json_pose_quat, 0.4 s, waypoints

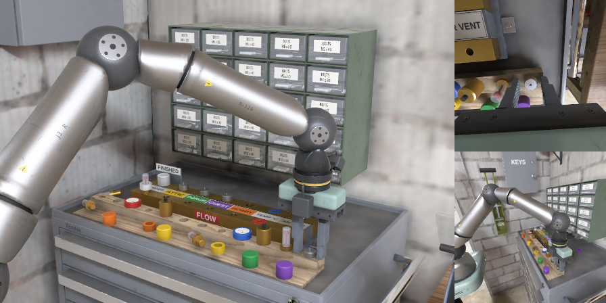R 542 -271 33, 0 0 -100, -2 -100 0, 36. Camera -329 -656 493, 81 52 -28, 54 -84 0
{"arm": {"position": [0.542, -0.271, 0.033], "rotation": [0.002, 1.000, -0.010, 0.002], "gripper": 0.036}}

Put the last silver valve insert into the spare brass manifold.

{"arm": {"position": [0.542, -0.271, 0.032], "gripper": 0.028}}
